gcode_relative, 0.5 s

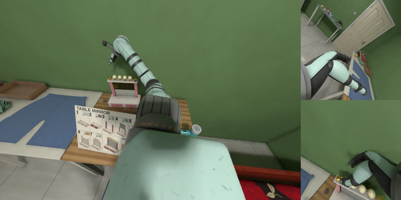R 401 -708 404, 57 13 -81, 16 -99 -5, 44, tips 13 11 105, 17 68 105, 4 68 105. L 407 108 362, 48 -88 1, -84 -46 29, 81, tips 13 10 103, 18 -89 104, 3 -89 105. Base. Head -80 45. Camera 30 -82 721, 9 -70 -71, -98 -17 5

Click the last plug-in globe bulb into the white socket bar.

M2
